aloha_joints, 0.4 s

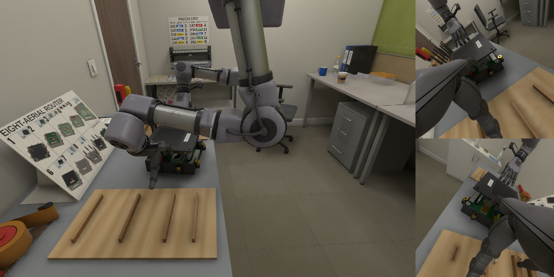R joints -17 9 116 47 -99 -79, 256 -204 955, -8 0 -100, -2 100 0, 96, tips 16 -38 107, 29 132 104, 5 133 105, -19 133 102, -45 125 81. L joints -21 3 119 41 -97 -78, 239 177 954, -8 -1 -100, -7 100 -1, 96, tips 15 37 107, 29 -132 104, 5 -134 105, -19 -133 101, -45 -125 82. Torso joints 678. Base. Camera -20 696 1366, 18 -86 -47, -98 -18 -3
[-0.365, 0.057, 2.084, 0.716, -1.696, -1.356, 1.00, 0.015, 0.037, 0.107, 0.029, -0.132, 0.104, 0.005, -0.134, 0.105, -0.019, -0.133, 0.101, -0.045, -0.125, 0.082, -0.296, 0.156, 2.032, 0.813, -1.732, -1.386, 1.00, 0.016, -0.038, 0.107, 0.029, 0.132, 0.104, 0.005, 0.133, 0.105, -0.019, 0.133, 0.102, -0.045, 0.125, 0.081, 0.678, 0.000, 0.000, 0.000]

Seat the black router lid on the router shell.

[-0.359, 0.026, 2.086, 0.684, -1.715, -1.371, 1.00, 0.015, 0.038, 0.107, 0.029, -0.132, 0.104, 0.005, -0.154, 0.088, -0.019, -0.133, 0.101, -0.045, -0.125, 0.082, -0.292, 0.121, 2.036, 0.776, -1.754, -1.401, 1.00, 0.016, -0.037, 0.107, 0.029, 0.133, 0.104, 0.005, 0.152, 0.090, -0.019, 0.133, 0.102, -0.045, 0.126, 0.081, 0.678, 0.000, -0.008, -0.028]
